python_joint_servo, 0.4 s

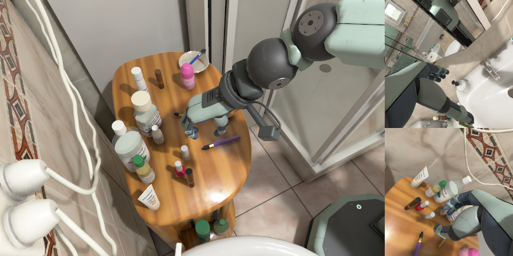R joints 139 2 -62 100 -38 -8 16, 469 -526 173, -1 0 -100, 80 -60 -1, 31, tips 13 18 104, 20 61 105, 5 61 105, -9 34 55. L joints 150 -11 46 63 54 -40 -12, 562 -22 334, 0 0 -100, -100 0 0, 81, tips 13 10 103, 18 -89 104, 3 -89 105, -11 -90 102. Torso joints 666. Camera 615 -310 640, -24 -44 -86, -82 57 -6
right.servo_j([2.426, 0.040, -1.091, 1.743, -0.668, -0.147, 0.277])
right.gripper.move(0.031)
right.move_thumb(0.013, 0.018, 0.104)
right.move_index(0.020, 0.061, 0.105)
right.move_middle(0.005, 0.061, 0.105)
right.move_ring(-0.009, 0.034, 0.055)
left.servo_j([2.614, -0.186, 0.805, 1.106, 0.942, -0.706, -0.201])
left.gripper.move(0.081)
left.move_thumb(0.013, 0.010, 0.103)
left.move_index(0.018, -0.089, 0.104)
left.move_middle(0.003, -0.089, 0.105)
left.move_ring(-0.011, -0.090, 0.102)
torso.move(0.666)

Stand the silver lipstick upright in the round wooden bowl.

right.servo_j([2.256, 0.139, -1.000, 1.586, -0.512, -0.116, 0.480])
right.gripper.move(0.030)
right.move_thumb(0.013, 0.018, 0.105)
right.move_index(0.019, 0.060, 0.105)
right.move_middle(0.005, 0.060, 0.105)
right.move_ring(-0.008, 0.034, 0.056)
left.servo_j([2.616, -0.184, 0.807, 1.111, 0.943, -0.704, -0.200])
